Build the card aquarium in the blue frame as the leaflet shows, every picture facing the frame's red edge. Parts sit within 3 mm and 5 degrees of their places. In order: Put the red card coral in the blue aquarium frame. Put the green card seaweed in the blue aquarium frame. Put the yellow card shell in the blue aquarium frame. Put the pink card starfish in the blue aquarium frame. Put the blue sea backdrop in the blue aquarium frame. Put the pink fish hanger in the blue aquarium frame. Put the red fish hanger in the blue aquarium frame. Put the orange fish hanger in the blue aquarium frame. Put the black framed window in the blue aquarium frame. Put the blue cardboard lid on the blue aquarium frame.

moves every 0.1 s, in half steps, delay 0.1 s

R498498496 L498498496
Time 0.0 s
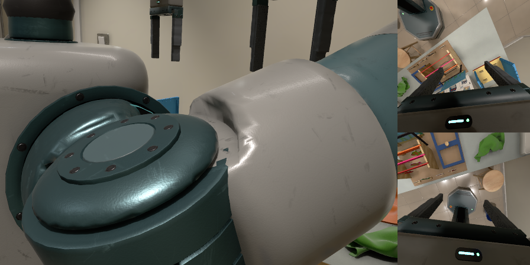C515 R543515397500600499553500415128e587486336 L480517511500600500448500585128e405467474

B500503499
B498509497
B497519494
B495529490
B494539487
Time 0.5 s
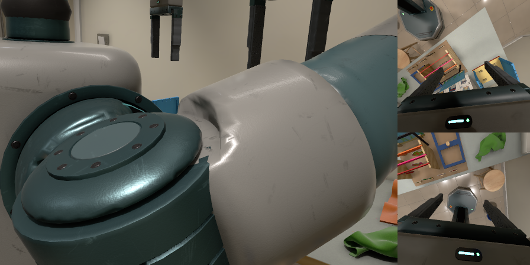C515 R541515399500600500552500415128e585486338 L479516513500600500449500586128e404467477

B493547485
B492554483
B492559480
B491563479
B491566478
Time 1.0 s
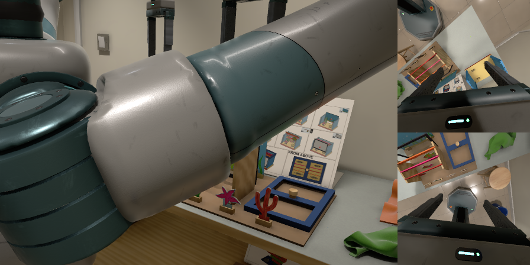C515 R527515414500600499547500412128e569485349 L473517533500600500454500589128e396467499

B490568478
B491567478
B491565479
B491561480
B492556481
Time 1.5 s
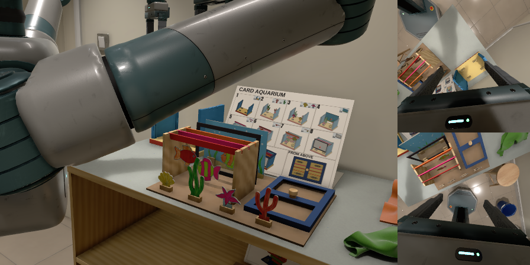C515 R512515436500600499540499408128e549486367 L467517558500600500461500592128e388467529

B493549483
B494541486
B494532489
B496523493
B498513496
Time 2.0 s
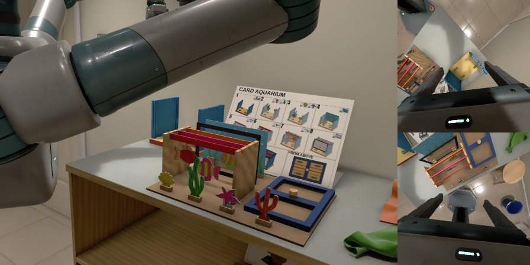C515 R503515449500600499535499406128e536486380 L465517573500600500466500594128e384466551

hold
hold
hold
hold
hold
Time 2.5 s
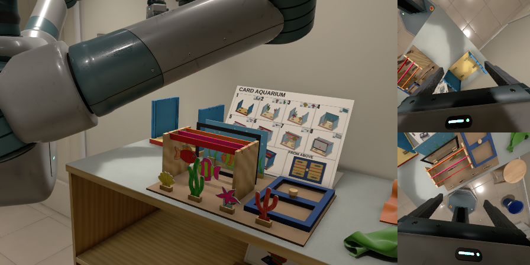C515 R503515450499600500535500406128e534486381 L465516574500600500466500594128e384467554

hold
hold
hold
R503498479e503490477
R510498460e503476448
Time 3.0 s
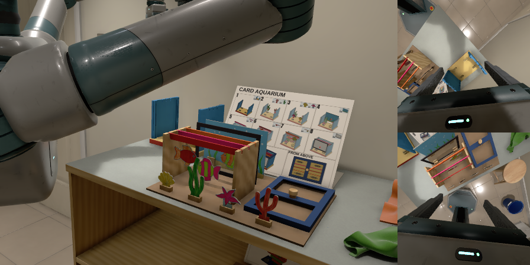C515 R503515450500600499535500406128e534486382 L465517575500600500466500594128e384467554

R521498425e502456398
R532498393e497444358
R540498367e489438327
R543498353e476440313
R545498348e465450314
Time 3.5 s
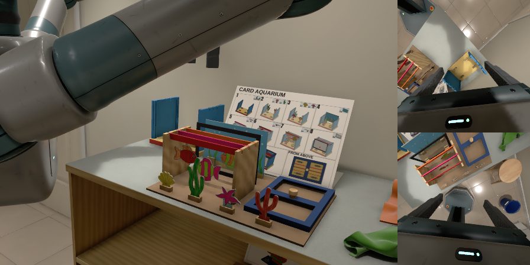C515 R508515434500600499535499406128e534477362 L465517575500600500466500594128e384467554

R545498348e457464320
R545498348e458484330
R545498348e465510342
R547498347e462520350
R547498347e457526357
